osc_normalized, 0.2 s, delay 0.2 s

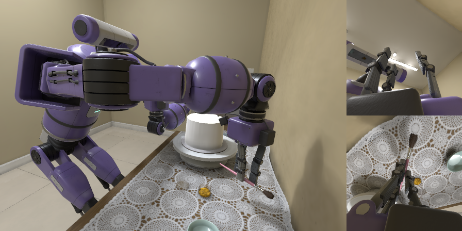R 719 -106 98, 1 0 -100, -63 -77 -1, 7. L 340 87 367, 0 0 100, 62 78 0, 62. Camera 685 -588 391, -35 90 -27, 93 37 3

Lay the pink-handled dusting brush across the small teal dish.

[-0.133, -0.302, -0.014, 0.000, 0.000, 0.000, 1.00, 0.000, 0.000, 0.000, 0.000, 0.000, 0.000, 0.04]
